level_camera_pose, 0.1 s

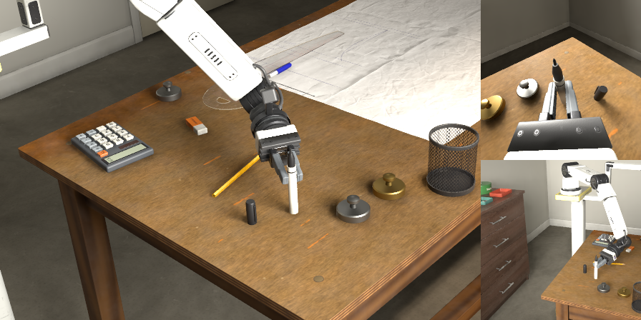R 30 705 1120, 24 31 -92, -97 0 -25, 13. Camera 777, -4 51 86, 100 8 0
R507676530524531408403500475013

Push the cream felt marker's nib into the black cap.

R507677530524531408403500475033
